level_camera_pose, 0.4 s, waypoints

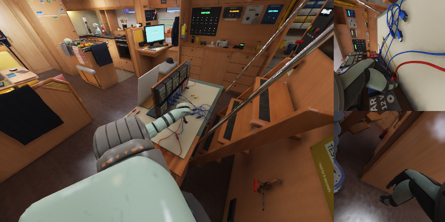R 269 878 -326, 0 100 0, 79 0 61, 13, tips 13 22 105, 13 57 105, 6 37 62. L 48 578 615, -55 76 35, -54 0 -84, 1, tips 14 -30 105, 14 -50 105, 6 -38 53. Base. Head 62 42. Camera 1488, -2 68 73, 100 3 0
R567720169500600500579500561013t500500500i500500500m500500500 L512645404445576535446500416001t500500500i500500500m500500500 B500500500 E500500

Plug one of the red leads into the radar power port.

R567719169500600500579500561014t500499500i500501500 L508649396460576551422500438000t502487495i502513495
